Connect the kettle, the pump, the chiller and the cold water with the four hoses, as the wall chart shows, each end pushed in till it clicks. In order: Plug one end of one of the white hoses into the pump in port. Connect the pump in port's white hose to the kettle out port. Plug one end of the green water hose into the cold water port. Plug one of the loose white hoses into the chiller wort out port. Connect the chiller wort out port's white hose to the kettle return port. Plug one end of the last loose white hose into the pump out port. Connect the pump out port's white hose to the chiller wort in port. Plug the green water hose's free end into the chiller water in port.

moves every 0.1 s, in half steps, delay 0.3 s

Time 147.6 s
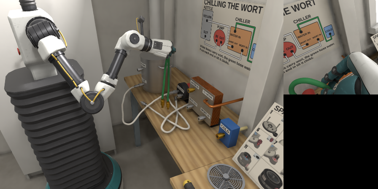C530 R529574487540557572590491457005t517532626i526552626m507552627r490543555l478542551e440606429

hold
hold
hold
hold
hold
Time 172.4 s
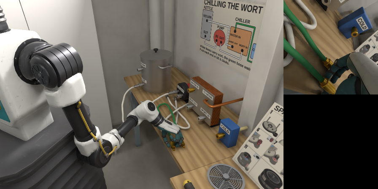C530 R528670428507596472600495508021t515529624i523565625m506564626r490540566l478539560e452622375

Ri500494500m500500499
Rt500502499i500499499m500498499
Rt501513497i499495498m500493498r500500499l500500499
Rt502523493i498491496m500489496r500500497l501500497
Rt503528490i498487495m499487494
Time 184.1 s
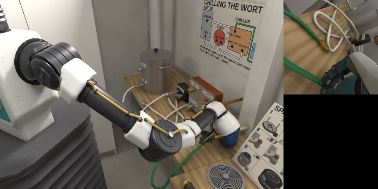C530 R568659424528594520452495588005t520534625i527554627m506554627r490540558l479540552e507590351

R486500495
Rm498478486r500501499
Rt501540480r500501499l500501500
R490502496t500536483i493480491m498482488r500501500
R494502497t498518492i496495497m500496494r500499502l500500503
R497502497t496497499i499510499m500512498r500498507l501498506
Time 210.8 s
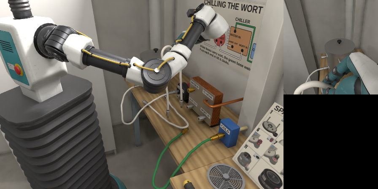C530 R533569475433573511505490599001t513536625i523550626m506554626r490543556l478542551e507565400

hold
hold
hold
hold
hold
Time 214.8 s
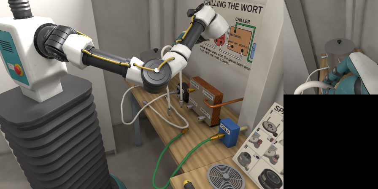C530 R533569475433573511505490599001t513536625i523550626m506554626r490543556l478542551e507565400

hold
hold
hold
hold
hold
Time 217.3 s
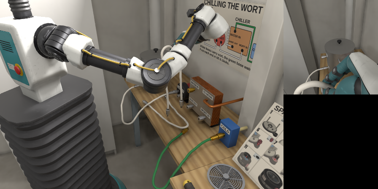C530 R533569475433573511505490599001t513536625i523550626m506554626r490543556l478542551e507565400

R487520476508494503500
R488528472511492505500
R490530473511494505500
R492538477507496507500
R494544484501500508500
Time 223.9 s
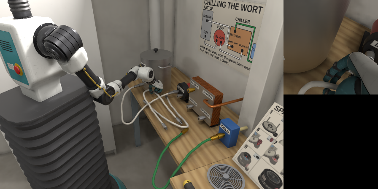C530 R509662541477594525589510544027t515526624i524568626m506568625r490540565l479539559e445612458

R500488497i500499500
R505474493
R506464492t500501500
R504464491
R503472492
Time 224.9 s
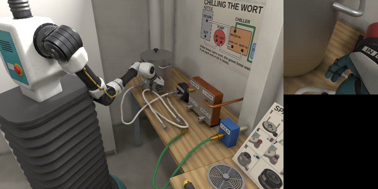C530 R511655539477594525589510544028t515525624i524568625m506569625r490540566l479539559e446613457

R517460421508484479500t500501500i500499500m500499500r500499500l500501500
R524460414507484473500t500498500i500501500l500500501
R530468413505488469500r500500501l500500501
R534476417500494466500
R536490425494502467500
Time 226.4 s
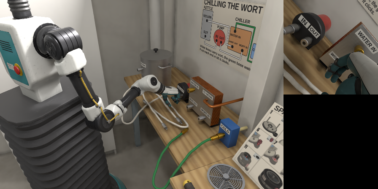C530 R537652485523597496587481546027t515526624i524568625m506568625r490540566l478539560e450620418

R517510463481508506500
R509504480
R500500493496502502500
hold
hold
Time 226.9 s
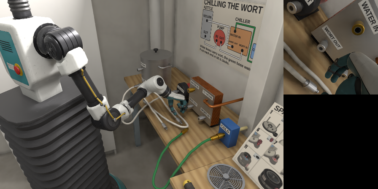C530 R542656473516596476592494540027t515526624i524568625m506568625r490540566l478539560e456619417

hold
hold
R500498503
hold
hold
R499496502
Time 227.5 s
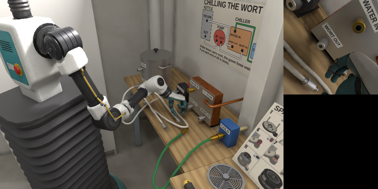C530 R542656473516596476592495540027t515526624i524568625m506568625r490540566l478539560e456619417

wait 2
R494520508504496501500t500502500i500499500m500499500
R493542517509492501500t500507499i500497499m500497499r500500498l501500498
R494550513508492503500t500502500i500499500m500499500r500500499l501500500
R498544506506494502500t500498501m500501501r500500501
R501536498504496501500m500502501r500500501l500500501
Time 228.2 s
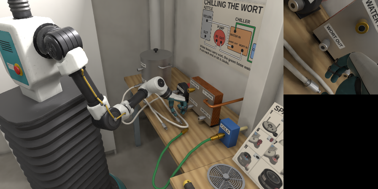C530 R541662475515597480590494543022t515529623i524566625m506566625r490540565l479539559e455619418

R502528497
R502514497
R498504499500500500500
hold
Rt500507500i500496501m500495500
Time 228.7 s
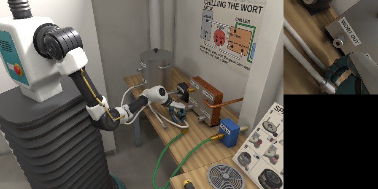C530 R542670475515597483589494545026t515526625i524567625m506567625r490540566l479539560e455619417

hold
Ri500495500m500494500
Rt500506499i500493499m500494499
Rt500501499i500492499m500499499
Rt501507498i499496499m500497498l500500499
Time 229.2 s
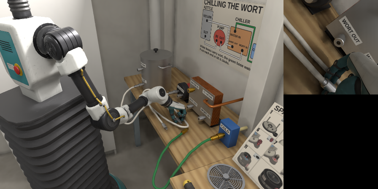C530 R541670475515597482589494545017t515531625i524564626m506563626r490540566l479539560e455619417

Rt502518494i498493497m500492496r500500497l500500498
Rt503528489i497489495m499488495l501500497
Rt503529489i498487495m499487495r500500497
R499492502t503527489r500500497l501501497
R498470503i498486495r500500497
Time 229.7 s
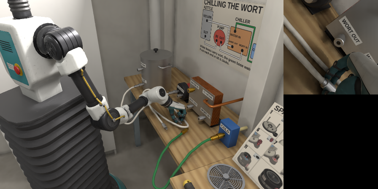C530 R541670475515597482589494545014t515532624i523561625m506562625r490540564l479539558e455619417

R497448505498496499500r500500497l500500498
R497448508497488498500m500487494r500500497l500500498
R497460508495480497500
R500476507495476497500r500501498l500501498
R500486507495474497500
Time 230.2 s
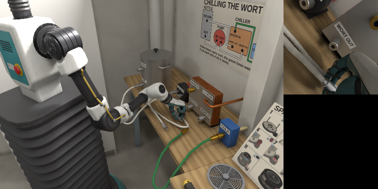C530 R541662476517597482587494550013t515533624i524561625m506562625r491540559l479540554e456619416

R500492507495474497500
R498494506495474497500r499501498l500501499
R499494504495474497500
R499494504495474497500
R499494504498474496500r500502499l500501499
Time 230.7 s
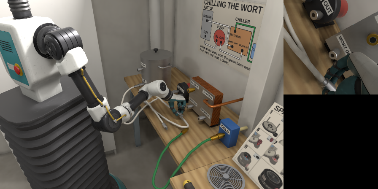C530 R542660478524595482574494567013t515533624i524561625m507562625r490541557l479541552e457618413

R499494504498474496500
R499494504500474497500
R498496503498474499500
R499496502498474499500
R500496503498472499500
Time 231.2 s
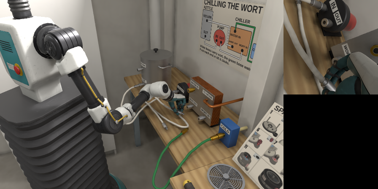C530 R542659479531594486556494583013t515533624i524561625m507562625r490543556l478542551e460617408

R500496503500472500500
R500496503500474500500
R499496502500474500500
R499498502500474500500
R500496503500472500500
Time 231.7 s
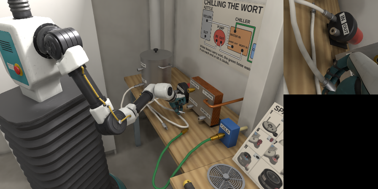C530 R543659479534594492534495594013t515533624i524561625m507561625r490543556l478542551e464614403

R500498503502472501500
R500496503502474501500
R500496503500474500500
R500496503500472500500
R502496501500474500500
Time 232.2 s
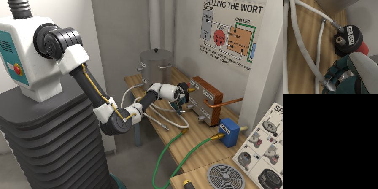C530 R543659480535594501510495599013t515533624i524561625m507561625r490543556l478542551e470610399

R499498502500474500500
R500496503500472500500
R500496503500472500500t501526490
R500496503500474500500
R498498503500474500500
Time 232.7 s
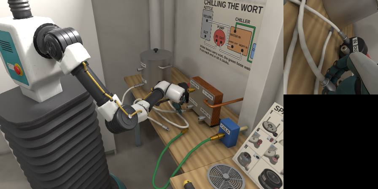C530 R544659481534594510485495599013t516533624i524562626m507561625r490543556l478542551e476606399

R498496510502474501500
R491496523499484504500
R487496535497496508500
R502502536495502507500
R519508528497504505500
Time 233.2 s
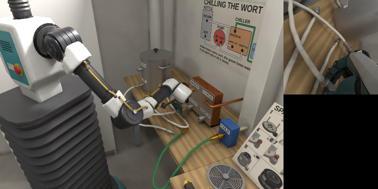C530 R543659485529594517464495593014t515533624i524561625m507561625r490543556l478542551e480604403

R518506515
hold
hold
hold
hold
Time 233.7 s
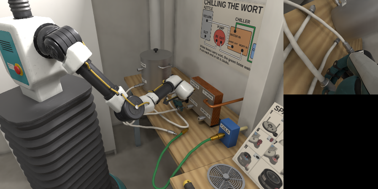C530 R546661490527595514466495594014t515533624i524561625m507561625r490543556l478542551e481605413

hold
R497494500
hold
hold
hold
R503496500
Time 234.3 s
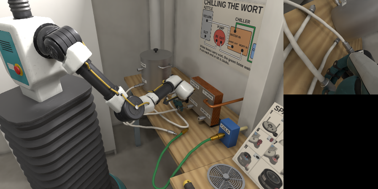C530 R546661490527595514467495594014t515533624i524561625m507561625r490543556l478542551e481605413

R510496500
R510496500
R506496502
R505496503
R505496503
R506496502
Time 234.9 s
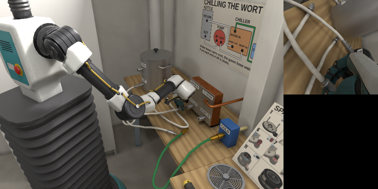C530 R548661490527595514467495594014t515533624i524561625m507561625r490543556l478542551e482604414

R506496502
hold
R502494501
hold
hold
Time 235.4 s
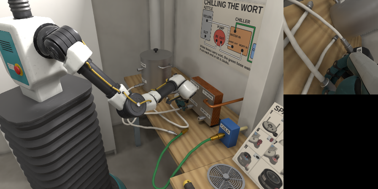C530 R550661490527595514466495594014t515533624i524561625m507561625r490543556l478542551e483604417

R502496501502502494500t502530487i498485494m498485493
R503498502505502489500t502532485i498483493m498484492
R506498502505502489500t502533485m499483492
R508498503502502490500m500484492
R508498503503502492500i496484494
hold
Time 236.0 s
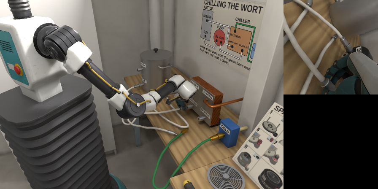C530 R550661491531594516467495594013t515533624i525561625m505561625r490543556l478542551e482605415

hold
R502494501
Rt501526490i498487495m499487494
R500494500t500509498i499496499m500496499
R498496499t500499500i500501500m500501500
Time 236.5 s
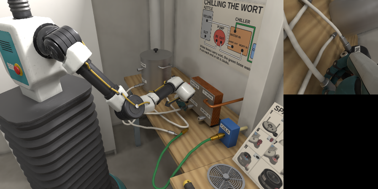C530 R551661491534592517468494595013t515533624i524561625m506561625r490543556l478542551e481605415

R489498495500494500500t500497500i500503500m500503500
R479500492499486502500t500495500i500505500m500505500
R469502488497480505500t500493500i499506500m500507500r500498504l501498503
R465502487497480505500t500495500m500504500r500499504l501497504
R471502489498484503500t500498500i499502500r500498507l500499504
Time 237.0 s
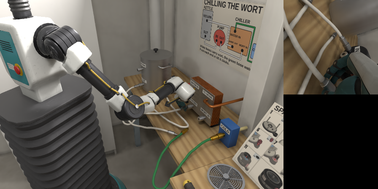C530 R550661491534592518465494593019t515530624i525564626m506564626r490543556l478542551e481605413

R482500495499490502500m500499500l500499502
R491498499i500499500r500500504l500500502
Rr500500502
Rt500506500i500494500m500494500r500500503l501499504
Ri500494500
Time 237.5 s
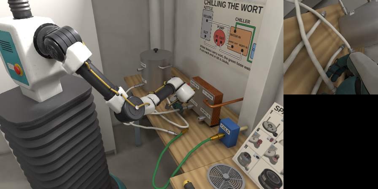C530 R544663488529594520453495588029t515525625i523569626m506569626r490540563l478540555e481605411

Rt500506500i500494500m500494500
Rt500505500i500494500m500494500l500500501
Rt500505500i500494500m500494500
Rt500505500i500493500m500494500
Rt500505499i500492499m500494499
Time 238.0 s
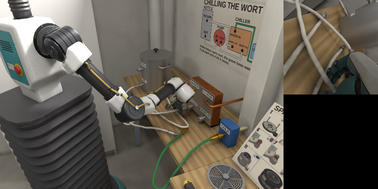C530 R544663488528594520453495588016t515531625i524562626m506562626r490541566l479539559e481605411

R498496499t500506500i500491499m500494500
R500496500t500502499i499495498m500493499
R508494503m500492499
R515490506t500512497i498491498m500494497
R520488507t502526491i497485495m499488493r500500497l500501498
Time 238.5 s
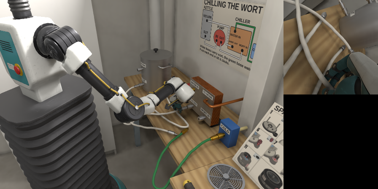C530 R543663488528594520453495588008t515533626i526557627m506556627r490541566l479539560e481605411

R524490507t503538483i494478491m498482489l501500497
R526492508501498498500t503540480i493477489m497479487r500500497l501500497
R526490511r500500497l501500497
Ri492481491r500500497
Rt503537481r500500497l500500498
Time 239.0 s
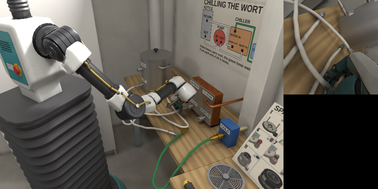C530 R545662489527594520453495588003t517536625i527553626m507556627r490541564l479539557e483604415

R509494504r500500497l500500498
R500494503l500500498
R493496500r500501497l500501498
R485498497l500501498
R485496497
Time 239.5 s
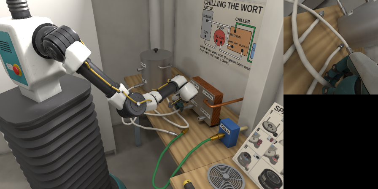C530 R546662489527594521452494587003t517537624i525554626m507557627r490540559l479539554e483603414

R487496498r499501499l500501499
hold
R488496496r499501499l500501499
Rr500501499
R490498498
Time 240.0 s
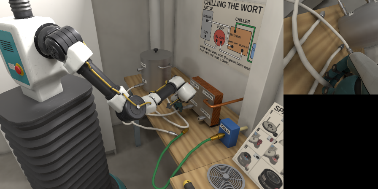C530 R545662489528594521452495588003t517537625i525554626m506556627r490542557l478541551e482604412

hold
Rt503536482r500501500
R494498498t502526488i496488494m499487491r500500502l500499501
R497498500t499503497i499507500m500503496r500498506l501499503
R497498500t498487500i499516500m500513498r500498505l501498507
